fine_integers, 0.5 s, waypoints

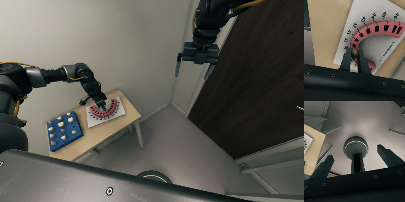R 521 -85 422, 0 0 -100, 0 -100 0, 110. L 495 416 99, -1 0 -100, 70 71 -1, 16. Base. Camera 126 13 700, 63 11 -77, 18 -98 0
52096,-8493,42168,31408,1,-7,11000,49487,41583,9873,-11901,-29015,84,1607,0,0,0

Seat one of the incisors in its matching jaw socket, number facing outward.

52051,-8443,42197,31410,-5,-1,11000,49456,41645,9124,-11890,-29071,50,1277,-17,0,-3
